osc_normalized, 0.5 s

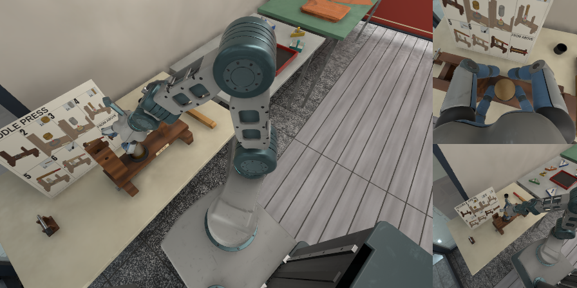R 525 92 229, 63 29 -72, -18 -85 -49, 49, tips 0 -28 153, 21 0 151, 0 41 157, -41 0 157. Base. Camera -7 117 791, 41 -36 -83, -66 -75 0

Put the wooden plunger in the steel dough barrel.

[0.001, 0.001, -0.004, 0.000, 0.000, 0.000, -0.10, 0.000, -0.134, 0.016, 0.169, 0.000, 0.031, 0.000, 0.193, 0.033, -0.192, 0.000, 0.036, 0.000, 0.000, 0.000]
